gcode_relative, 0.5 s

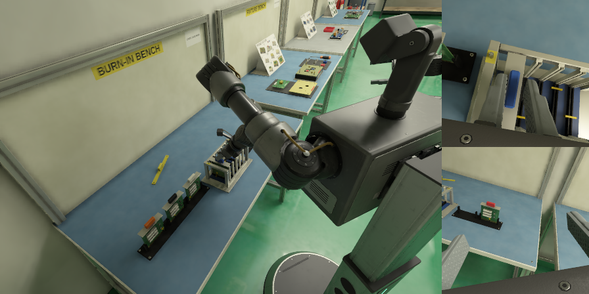R 427 -455 408, 71 67 -21, 69 -59 42, 110. L 494 306 154, 54 37 -76, 56 -83 0, 20. Base. Camera -250 579 842, 73 -28 -63, -40 -91 -6

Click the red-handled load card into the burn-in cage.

T2 G91 G1 X49.0 Y-53.0 Z33.8 A0.3 B-0.1 C-16.1 S36.5
